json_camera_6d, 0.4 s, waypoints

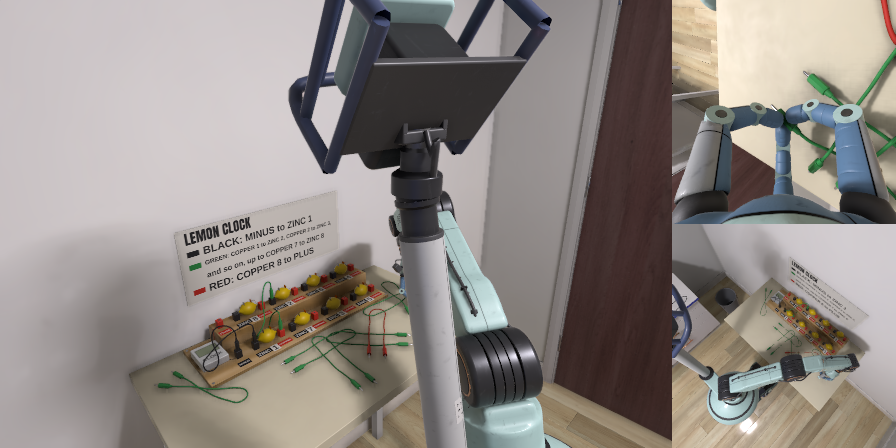R 272 242 1249, 22 96 -17, -27 23 94, 7, tips 0 -10 129, 12 4 132, -11 5 132. Base. Camera 697, -4 -94 -34
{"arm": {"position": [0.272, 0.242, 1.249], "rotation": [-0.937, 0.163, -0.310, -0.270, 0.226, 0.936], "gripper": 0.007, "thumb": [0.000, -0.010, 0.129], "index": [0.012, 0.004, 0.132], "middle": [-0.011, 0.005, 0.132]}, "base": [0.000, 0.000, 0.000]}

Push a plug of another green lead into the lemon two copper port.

{"arm": {"position": [0.259, 0.142, 1.207], "rotation": [-0.950, 0.167, -0.263, -0.262, 0.029, 0.965], "gripper": 0.000, "thumb": [0.000, -0.009, 0.130], "index": [-0.003, 0.001, 0.121], "middle": [0.004, 0.001, 0.121]}, "base": [0.000, 0.000, 0.000]}
